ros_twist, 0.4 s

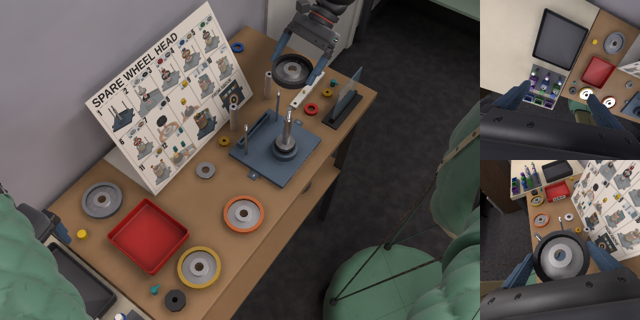R 561 -81 1086, 18 69 -70, 97 -26 0, 99. L 708 594 1185, 0 0 -100, 0 -100 0, 110. Camera 298 659 1903, 26 -47 -84, -88 -47 -1

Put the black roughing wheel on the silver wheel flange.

right_twist: {linear: {x: -0.073, y: 0.181, z: 0.017}, angular: {x: 0.00, y: 0.00, z: 0.00}}
right_gripper: {position: 0.089}
left_twist: {linear: {x: 0.000, y: 0.001, z: -0.001}, angular: {x: 0.00, y: 0.00, z: 0.00}}
left_gripper: {position: 0.110}
